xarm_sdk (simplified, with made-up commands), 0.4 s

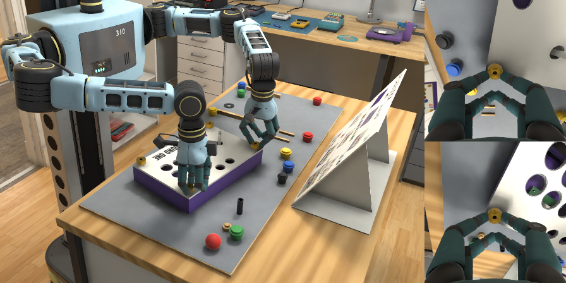R 577 -143 83, 8 3 -100, -44 90 -1, 16, tips 18 -17 130, 19 15 130, -19 5 126, -19 -5 125. L 566 139 83, -2 9 -100, -98 -18 1, 14, tips 18 15 129, 19 -16 130, -19 -5 125, -19 5 125. Base. Camera 1082 -743 679, -52 68 -52, 78 63 3
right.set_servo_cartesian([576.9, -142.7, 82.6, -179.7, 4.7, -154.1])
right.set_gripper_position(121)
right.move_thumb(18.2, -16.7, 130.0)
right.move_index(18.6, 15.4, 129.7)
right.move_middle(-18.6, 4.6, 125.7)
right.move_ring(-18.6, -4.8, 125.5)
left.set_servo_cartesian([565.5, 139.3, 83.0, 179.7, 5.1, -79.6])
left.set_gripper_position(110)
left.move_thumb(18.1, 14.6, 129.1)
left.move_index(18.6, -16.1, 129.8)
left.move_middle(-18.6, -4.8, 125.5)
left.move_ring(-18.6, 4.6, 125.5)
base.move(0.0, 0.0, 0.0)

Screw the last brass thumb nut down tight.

right.set_servo_cartesian([577.1, -142.6, 83.0, -179.9, 4.7, -154.6])
right.set_gripper_position(7)
right.move_thumb(18.7, 12.5, 114.7)
right.move_index(15.6, -27.0, 95.7)
right.move_middle(-18.6, -24.9, 101.9)
right.move_ring(-18.6, 24.4, 102.6)
left.set_servo_cartesian([570.2, 136.0, 84.2, 179.8, 4.5, -91.3])
left.set_gripper_position(1)
left.move_thumb(19.1, -13.4, 113.2)
left.move_index(18.6, 26.9, 97.8)
left.move_middle(-18.6, 24.8, 102.4)
left.move_ring(-18.6, -25.1, 101.6)
